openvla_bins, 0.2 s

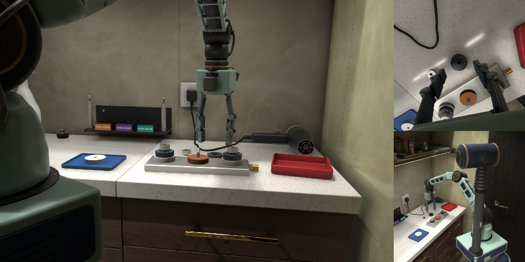R 51 15 898, -1 98 19, 90 9 -42, 69. Base. Camera 1107, 2 -98 -19

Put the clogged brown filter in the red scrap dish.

116 117 100 128 128 128 128 128 128 128
